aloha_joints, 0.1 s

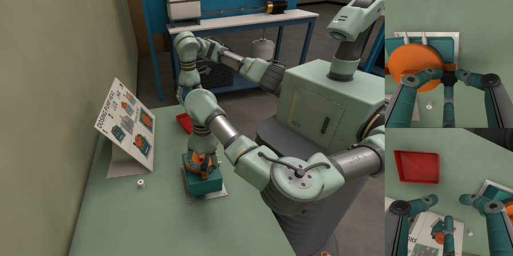R joints 125 79 -98 123 -122 137 112, 329 -400 210, 0 1 -100, 46 89 1, 43, tips 0 -30 146, 25 15 147, -25 15 147. L joints 91 -3 -76 85 -138 131 143, 446 -104 147, 0 0 -100, -21 98 0, 24, tips 0 20 146, 17 -10 146, -17 -10 146. Torso joints 297. Base. Camera 679 316 669, -35 -72 -60, -88 48 -7
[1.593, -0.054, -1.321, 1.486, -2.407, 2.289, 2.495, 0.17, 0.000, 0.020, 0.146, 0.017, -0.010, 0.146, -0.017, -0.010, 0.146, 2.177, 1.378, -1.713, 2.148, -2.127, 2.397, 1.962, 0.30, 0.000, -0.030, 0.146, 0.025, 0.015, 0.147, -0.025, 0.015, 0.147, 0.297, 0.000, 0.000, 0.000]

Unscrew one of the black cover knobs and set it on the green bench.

[1.595, -0.054, -1.321, 1.485, -2.406, 2.291, 2.493, 0.20, 0.000, 0.023, 0.146, 0.019, -0.010, 0.146, -0.019, -0.011, 0.146, 2.177, 1.378, -1.713, 2.148, -2.127, 2.396, 1.962, 0.30, 0.000, -0.030, 0.146, 0.026, 0.015, 0.147, -0.026, 0.015, 0.147, 0.297, 0.000, 0.000, 0.000]
